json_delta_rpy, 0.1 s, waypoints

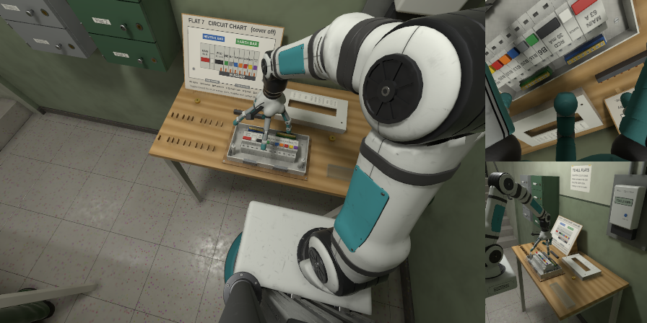R 486 220 140, 4 1 -100, 100 6 4, 139, tips 0 -123 124, 112 -36 129, 52 71 147, 12 -17 93, -84 -27 147. Base. Camera 3 202 760, 43 10 -90, 23 -97 0

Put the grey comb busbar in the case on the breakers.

{"arm": {"position": {"x": -0.4, "y": 0.1, "z": 0.1}, "rotation": {"roll": 0.4, "pitch": 0.0, "yaw": 0.0}, "thumb": {"thumb_x": 0.0, "thumb_y": 0.1, "thumb_z": -0.2}, "index": {"index_x": -0.5, "index_y": 0.0, "index_z": 0.4}, "middle": {"middle_x": 0.3, "middle_y": 0.3, "middle_z": -0.1}, "ring": {"ring_x": 0.4, "ring_y": 0.0, "ring_z": 0.6}, "little": {"little_x": 0.2, "little_y": -0.1, "little_z": -0.1}}, "base": {"forward": -7.8, "left": 88.4, "turn_left": 0.2}}
